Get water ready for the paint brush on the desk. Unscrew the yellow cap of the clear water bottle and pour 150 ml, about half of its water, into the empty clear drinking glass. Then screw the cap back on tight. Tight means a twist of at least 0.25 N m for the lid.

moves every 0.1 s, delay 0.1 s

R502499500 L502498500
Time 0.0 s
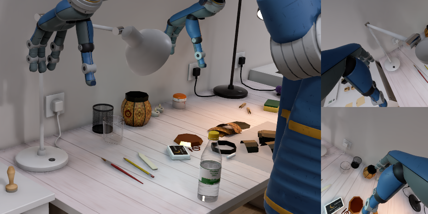C519 R523614726500600500426500567153t526483696i537667699m507668700r478668694e610469658 L440600607500600500574500433153t526517696i537333698m507332700r478331694e521457529

Li499500500m500503500
Li496500500m500531498r500517502
Li493500499m501569477r500566490
Li492500499m503585440r502593454
R502498500 Li494500499m503560433r504578417
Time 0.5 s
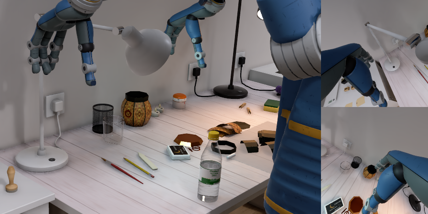C519 R523614726500600500426500567153t526483696i537667699m507668700r478668694e610469658 L440600607500600500574500433140t526517696i533334698m507370695r478359695e521457529

Lm503525453r504535427
Lm501506482
Lm500502490
Lm500500493
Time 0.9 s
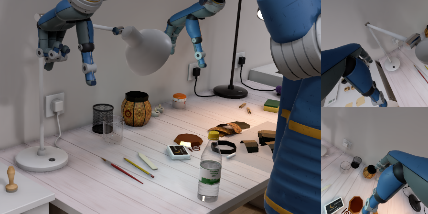C519 R523614726500600500426500567153t526483696i537667699m507668700r478668694e610469658 L440600607500600500574500433110t527518696i527334697m511430627r482436609e521457529

hold
R503500498499500501500t500508502i500492501m500492500r500492500 L504498499500501500500t500492502i499517503
R505502494498500502500t500511502i500489501m500488500r500488500 L507499496500503500500t500488502i499520503
R509507487495500505500t500510501i500488500m500488500r500488500 L513500492500507500500i500517501
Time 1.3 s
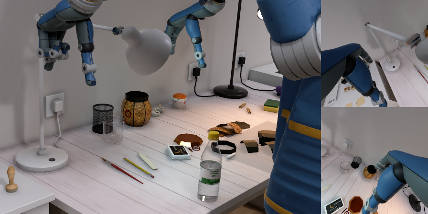C519 R523614726500600500426500567153t526484697i537664699m507666700r478666694e611469658 L440600607500600500574500433106t527516697i527338698m511430620r482436607e521457529

R514513478492501508500t500511500i500488500m500488500r500488500 L520502486500512500500t500488500i500510500
R518520470488501511500t500510499i500488500m500488500r500488500 L528503482500516500500t500490500i500510500
R522525463485501514500t500511500i500488500m500488500r500488500e543517570 L535505478500520500500t500490500i500512500
R524527459483500515500t500509500i500495500m500495500r500495500e547527578 L537505477501521500500t500490500i500511500
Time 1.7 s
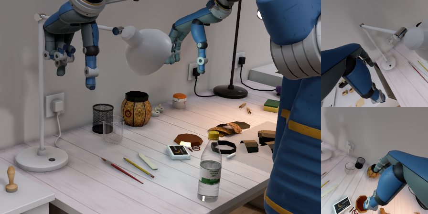C519 R526618718491599492426499568122t527500698i537647700m507649700r478649694e619468668 L446601602500600499565500424079t527499698i526359700m511430620r482436607e518458517

R524528458482500515500t500505500i500496500m500495500r500495500e547536578 L538506476500522499500t500490500i500511500
R523528457482500515500t500499500i500499500m500499500e546546578 L537506476500522499500t500491500i500512500
R523530456481501515500t500504500i500495500m500497500e548559578 L537506475499522498500t500491500i500512500
R524531456481501515500t500502500i500499500e551572578 L538506475499522498500t500490500i501512500
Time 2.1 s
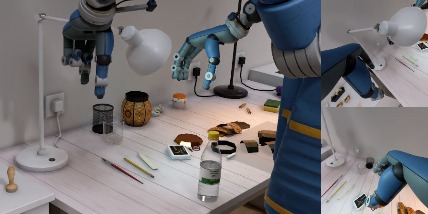C519 R532627704475594477427497568107t527508698i537641700m507642700r478642694e636477692 L457603594498600500545501411062t527489698i526372700m511430620r482436607e512463493

R524531456480501515500t500507500i500497500m500498500e553584575 L540506476499523498500t500490500i500506500
R524530456481500516500t499500500i500502500e552593567 L541505480499523498500t500490500i500506500
R524531457481500516500t500499500e541592553 L544504485499523498500t500489500i500505500
R524532456481500516500e524586538 L547503490499523498500t500489500i500504500e489523478
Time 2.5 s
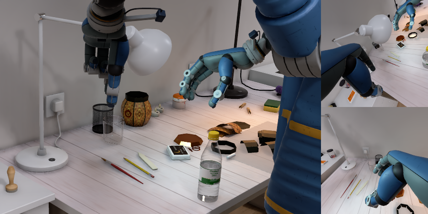C519 R539638685456579458428497570100t527512698i537638700m507640700r478641694e653502717 L473606584498600501514501401042t527476698i527384700m511430619r482436607e508474471

R523532456481501516500e504579526 L551501496499523499500t500497499i500504499r500500499e491513492
R524532454481501516500e485573516 L553500501499523499500t500489498i501512498m500500497r500499497
R524532454481501516500e470571508 L555500503498523498500t500496499i500503499m500501500r500500499
R524533453481500516500e457573500 L555500504499522498500t501489499i501507499m500500498r500500498
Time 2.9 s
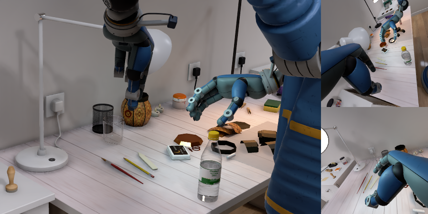C519 R546649668441558444430497571103t527510698i537640700m507640700r478641694e657530727 L490607582498600501485501401029t527466698i528391699m511430619r482435606e507479464

R522533452481500516500e446575491 L554500506499521498500t500501501i499493501m500500502r500500502e485511503
R522533452482500515500e440577482 L551501511500519498500i499494501e480509516
R521531453483500514500e446577477 L547503517500514498500e479504528
R519529456484500513500e465578477 L542503525500510498500
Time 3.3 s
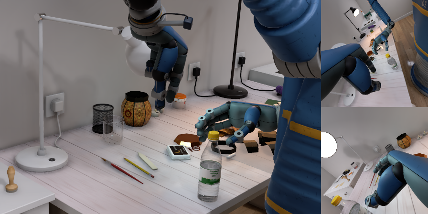C519 R553659651430532436431497573103t527510698i537640700m507640700r478641694e640557726 L509608584498600500459499409025t527461698i528390700m511430619r482435606e503481466

R517527459485499512500e485576479 L540506535
R517525464486500510500 L540507545
R514519472490500508500 L540508552
R510513481493500505500 L540508553
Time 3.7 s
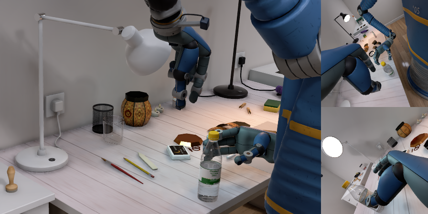C519 R558667636427507432432498573103t527510698i537640700m507640700r478641694e631585718 L524610595498600498451497413027t527462698i527388700m511430620r482435607e500475486

R505506490 L536508549
L532507543
R501499499 L524505532504499498500
L516503521
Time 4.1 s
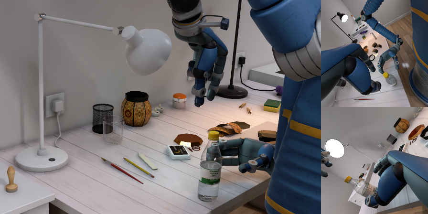C519 R560671631427499432432499573103t527510698i537640700m507640700r478641694e632596714 L537613612498600497451496413027t527462698i527388700m511430620r482435607e502470513

L508500510
hold
L501499500
hold
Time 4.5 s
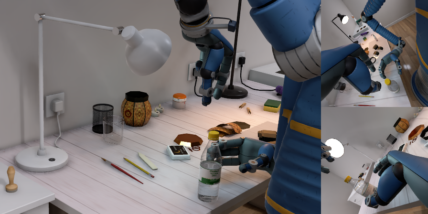C519 R560671631427500432432500573103t527510698i537640700m507640700r478641694e632595715 L541614618499600499452499412027t527462698i527388700m511430620r482435607e502470519

hold
hold
hold
R501498499 L502497498
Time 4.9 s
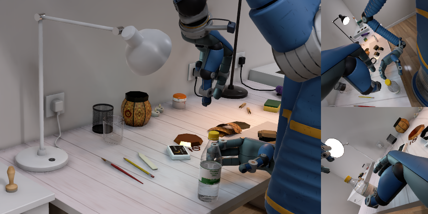C519 R560671631427500432432500573103t527510698i537640700m507640700r478641694e632595715 L541614618500600500452500412027t527462698i527388700m511430620r482435607e501471519

hold
hold
hold
hold
R498498497t500508500i500491500m500492500r500492500
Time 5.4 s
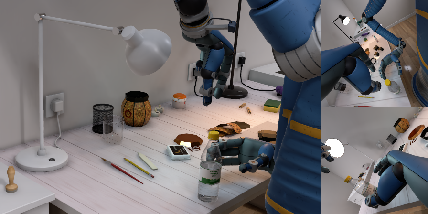C519 R560671631427500432432500573103t527510698i537640700m507640700r478641694e632595715 L542614618500600500452500412027t527462698i527388700m511430620r482435607e501470518

R495498493t500502500i500498500m500499500r500494500
R490498487t500513500i500493500m500497500r500494500
R485498483t500504500i500495500m500495500r500495500
R481497479i500495500m500495500r500495500
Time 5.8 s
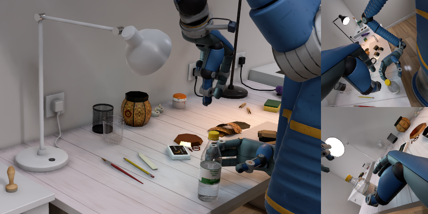C519 R558670629427500432432500573090t527519698i537633700m507636700r478634694e630595714 L542614618500600500452500412027t527462698i527388700m511430620r482435607e501470518

R478497476t500502500i500496500m500495500r500496500
R479496476500501500500t500505500i500497500m500499500
R481497479t501517498i500490499m500495499
R487497485t500502500i500498500m500498500
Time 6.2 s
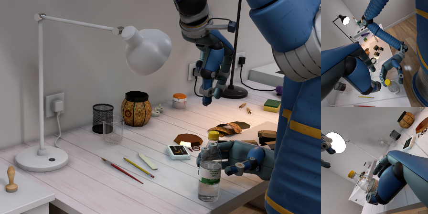C519 R550670621427499432432500573080t527523698i537628700m507630700r478629694e624598710 L541614618500600500452500412027t527462698i527388700m511430620r482435607e501470518

R492498490t499496500i500502500m500498500
R496498495t499491501
hold
hold
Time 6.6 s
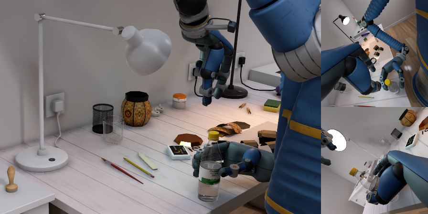C519 R546669618426499432432500574079t526522698i537627699m507628699r478629694e621599707 L541614618500600500452500412027t527462698i527388700m511430620r482435607e501470518

R501499499t500505500i500496500m500496500r500496500
Rt500513500i500488500m500488500r500488500
Rm500488500r500488500
Rt500511500i500488500m500488500r500488500
Rt500499499i500501500m500501500r500495500
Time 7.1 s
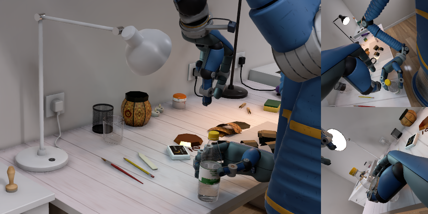C519 R546669617427500432432500573060t526531698i537618700m507618700r478619694e621599707 L541614618500600500452500412027t527462698i527388700m511430620r482435607e501470518

Rt501510498i500496499m500499499r500498500
Rt502524495i500490498m500496498r500497499
Rt502532493i500484497m500492498r500496499
Rm500492498r500495499
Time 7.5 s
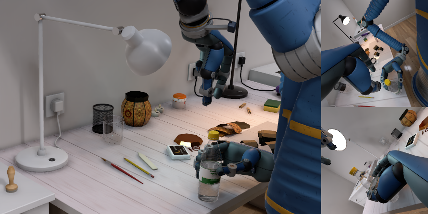C519 R546669617427500432432500573057t527533698i537617699m507617699r478615694e621599707 L541614618500600500452500412027t527462698i527388700m511430620r482435607e501470518

Rt501530493i500481496m500489497
hold
Rr500495499
hold
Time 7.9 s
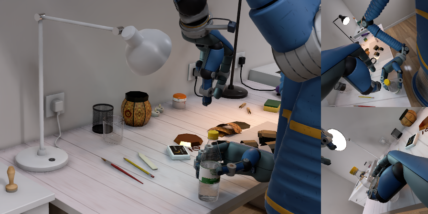C519 R546669617427500432432500573054t527536697i537616699m507616699r478615694e621599707 L541614618500600500452500412027t527462698i527388700m511430620r482435607e501470518

hold
hold
hold
R502499500
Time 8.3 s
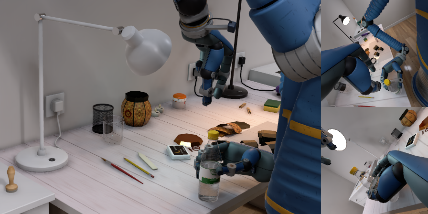C519 R546669617427500432432500573054t527536697i537615699m507615699r478614694e621599707 L541614618500600500452500412027t527462698i527388700m511430620r482435607e501470518

hold
hold
hold
R502496501 L503501505500499500500
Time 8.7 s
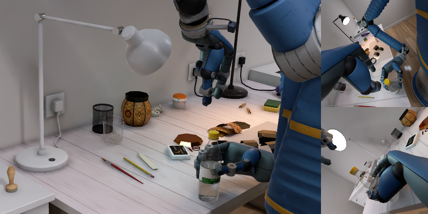C519 R546669617427499432432500573054t527536697i537615699m507615699r478614694e621599707 L541614618500600500452500412027t527462698i527388700m511430620r482435607e501470518

R503492503 L506503511500497500500
R504488510 L512508523500494500500
R506485518 L517511533500491500500
R510485529500500500500t501529493i499482496m501490498r501495499 L522515544500488500500
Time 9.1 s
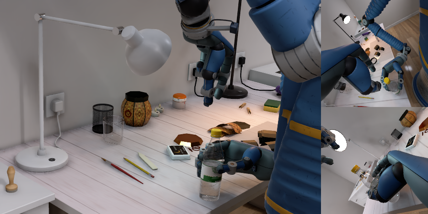C519 R547668619426500432432500574051t527537697i537614699m507614699r478614694e622598708 L543615622500600500455500411027t527462698i527388700m511430620r482435607e503469524

R514488538 L525516550500486500500
R516493546 L525516549501486501500
R516498548 L522514542502488501500
R515503545 L517510531502491501500
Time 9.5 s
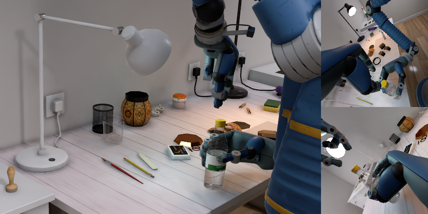C519 R552664631426501432432500574051t527536697i537614699m507614699r478613694e628589715 L551622638501600498470498405027t527462698i527388700m511430620r482435607e518466550

R512506538 L510506519503494500500
R508509527 L505502509
R505510518
R503511510
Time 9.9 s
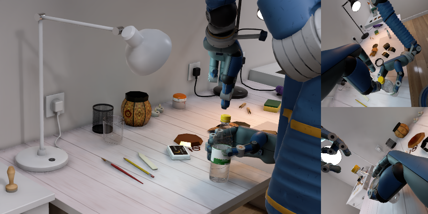C519 R557667646427500432432500573051t526536697i536614699m507614699r478613694e634584720 L556625648500600499479499402027t527462698i527388700m511430620r482435607e527466562

R502509505
R502507501 L501499498500500500500
R502508500
L500499499
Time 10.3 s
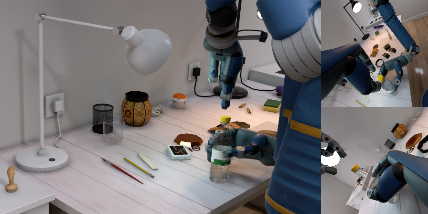C519 R557669649427499432432499573051t529536698i537614699m507613699r478612693e635586719 L556625648500600500479500402027t527462698i527388700m511430620r482435607e527466562

Rt500531493i500483497m500492498
hold
hold
hold
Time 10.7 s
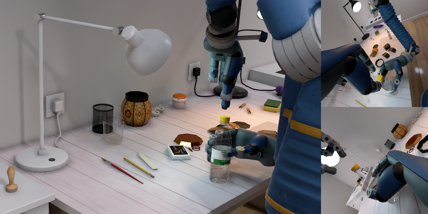C519 R557669649427499432432499573051t531537698i538615700m508614699r478612693e635586719 L556625648500600500479500402027t527462698i527388700m511430620r482435607e527467562

hold
hold
L500498498
L499498498
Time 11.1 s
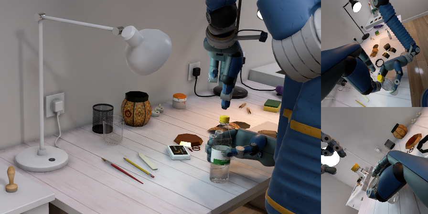C519 R557670649427499432432499573051t532537698i538615700m508614700r478612693e635586719 L556625648500600500479500402027t527462698i527388700m511430620r482435607e527467562

hold
hold
hold
R504504499t498522495i499486497m500493498
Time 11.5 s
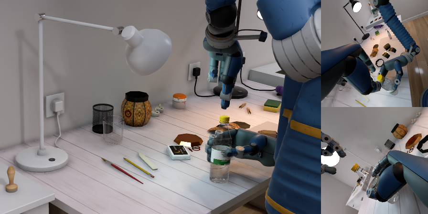C519 R557670649427499432432499573051t532537698i538615700m508614700r478612693e635586719 L556625648500600500479500402027t527462698i527388700m511430620r482435607e527466562

R505501499t499507498i500495499m500498499r500499500
R506500499t500499500i500501500m500501500r500501500
R506499498t500498500i500502500m500502500r500502500
Rt500498500i500503500m500503500r500503500
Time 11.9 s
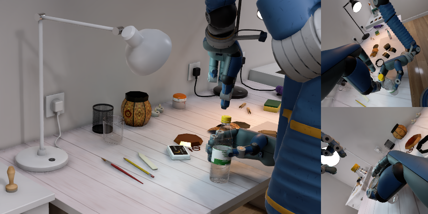C519 R558669649426499432432499574054t531535698i538616700m508615700r478613694e636586720 L556625648500600500479500402027t527462698i527388700m511430620r482435607e527466562

Rt500497500i500504500m500503500r500503500
Rt498488500i499511500m500511500r500513500
Rt496486500i499509500m500511500r500513500
R500498499t496491500m499507500r500509500
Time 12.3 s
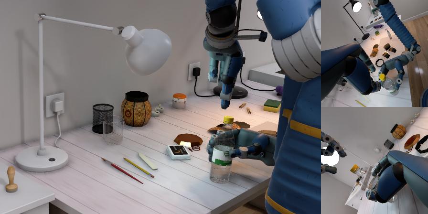C519 R559670649426500432432500574066t531530698i538622700m508621700r478620694e636586720 L556625648500600500479500402027t527462698i527388700m511430620r482435607e527466562

Rt497498500
hold
hold
hold
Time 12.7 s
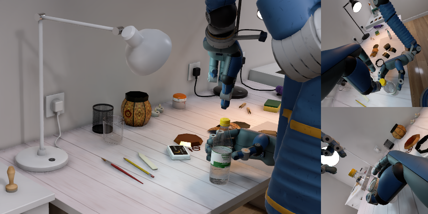C519 R559670649426500432432500574081t527521698i537627700m507628700r478629694e636585720 L556625648500600500479500402027t527462698i527388700m511430620r482435607e527466562

R499498498
R499498497
hold
hold
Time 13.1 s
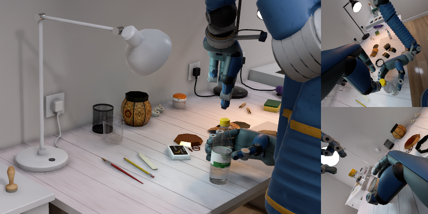C519 R559669649426500432432500574080t527521698i537627700m507628700r478629694e636585720 L556625648500600500479500402027t527462698i527388700m511430620r482435607e527466562

hold
R500499498t500502500m500499500r500498500
R500499496t500506500i500497500m500498500r500494500
Rt500504500m500496500r500497500
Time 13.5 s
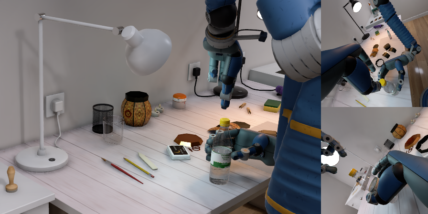C519 R559669649426500432432500574080t527522698i537627700m507628700r478628694e636585720 L556625648500600500479500402027t527462698i527388700m511430620r482435607e527466562

Rt499511500i500489500m500488500r500490500
Rt499511500i500488500m500487500r500488500
Rt500510500i500488500m500487500r500488500
Rt500503499i500498499m500498499r500495500
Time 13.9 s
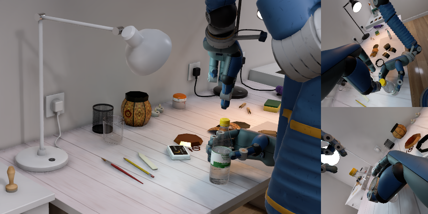C519 R559669648426500432432500574060t526531698i537618700m507617700r478617694e636586719 L556625648500600500479500402027t527462698i527388700m511430620r482435607e527466562

Rt501516497i499494498m500497498r500497499
Rt502528494i499488497m501494497r500497499
Rt502531493i499485497m501492497r500495499
R500500499t502532493i500482497m501489497
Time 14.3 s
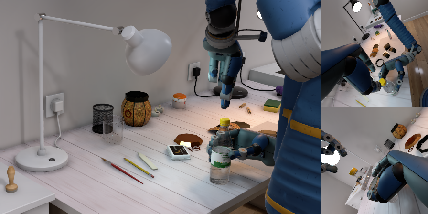C519 R559669648426500432432500574056t527533698i537616699m507616700r478614694e636586719 L556625648500600500479500402027t527462698i527388700m511430620r482435607e527466562

R500501499
R500503499t501530493m500489497
R501504499r500495499
R501504499
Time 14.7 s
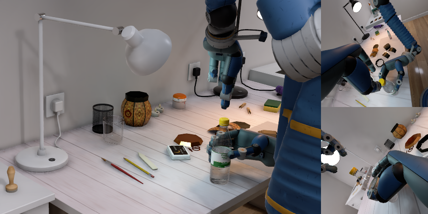C519 R558670648426499432432500574054t528535698i537615700m507615699r478613694e635586719 L556625648500600500479500402027t527462698i527388700m511430620r482435607e527466562

hold
hold
L500504498t500497500i500502500r500500499
L500511497t500493499i500505499m500500497r500500497
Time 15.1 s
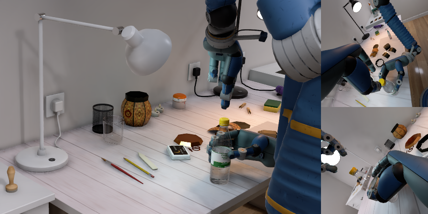C519 R558670648426499432432499574054t529535698i538615700m507615699r478613694e635587719 L556625648500600500479500402027t527462698i527388700m511430620r482435607e527466562

L500522496t500497500i500502500m499500500r500500499
Rt498530493i499482496 L500529496t500499500i500502500m500500501r500500501
L500531496t500497500i500503500m500500501r500500501
L500527497501500501500t499500500i500501500m500500501r500500501
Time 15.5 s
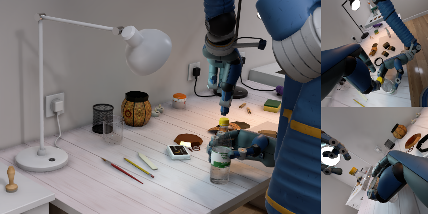C519 R558670648426499432432499574054t529535698i538615700m507615699r478613694e635587719 L556632647500600499479499402021t527458698i528391700m511430619r482435606e525471567

L501519497t500494499i500506499m500500498r500500499
L501512498t500502500i500499500m500500501r500500501
hold
hold
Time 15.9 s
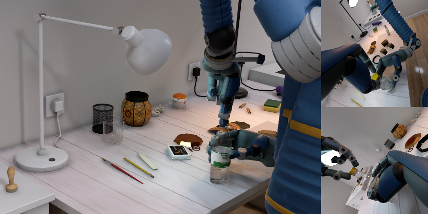C519 R558670648426499432432499574054t528535698i538615700m507615699r478613694e635587719 L556641647500600500479500402016t527455697i528395699m511431618r482435606e523477573

hold
L500499498
hold
Rt497530492 Lt500498500i500502500
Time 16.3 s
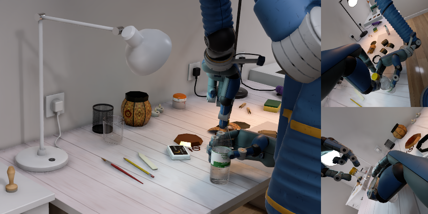C519 R558670648426499432432499574054t528535698i538615700m507615699r478613694e635587719 L556641647500600500479500402021t526458698i528392699m511430620r482435607e523477574

L500499498t500494499i500505499m500500498r500500498
L499499498500499499500t500498500i500501500m500499500r500501500
Lt500491501i501508501
Lt500491501i501508501m500500501r500500501
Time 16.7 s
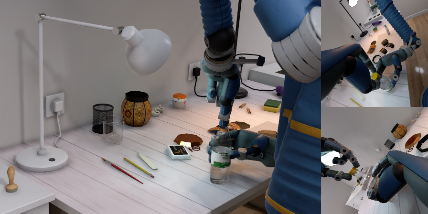C519 R558670648426499432432499574054t528535698i537615700m507615699r478613694e635587719 L556641646500600500480500402016t527455697i528394699m511430619r482436606e522477574

L500498498t500499500i500503500
Lt501491497i501509497m500500497r500499497
Rt496530493r501495499 Lt502479493i503521493m500501495r500500495
Lt503470489i505529489m500501495r500500495
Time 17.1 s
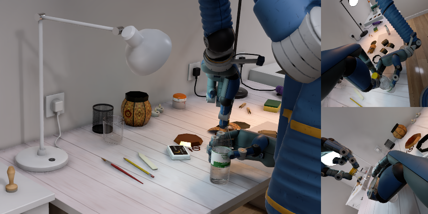C519 R558670648426499432432499574054t528535698i537615700m507615699r478613694e635587719 L556641646501600500480500402011t527451698i529398700m511430619r482435606e522477573

Lt503471490m500500495r500500495
L501498499500499500500t503470490i505530489m500500495r500500495
L501498499500493500500m500500495r500499495
L501498499500485500500m500500495r500499496
